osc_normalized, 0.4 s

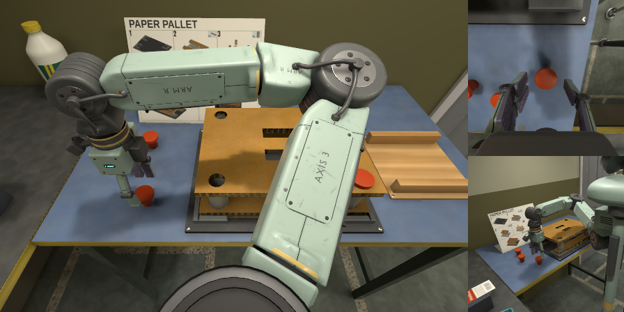R 517 208 75, 0 0 -100, -100 0 0, 64. Base. Head 0 49. Camera 234 0 495, 66 0 -75, 0 -100 0

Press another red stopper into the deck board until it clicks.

[0.000, 0.002, -0.095, 0.015, 0.000, 0.000, -0.06, 0.000, 0.000, 0.000, 0.000, 0.000]
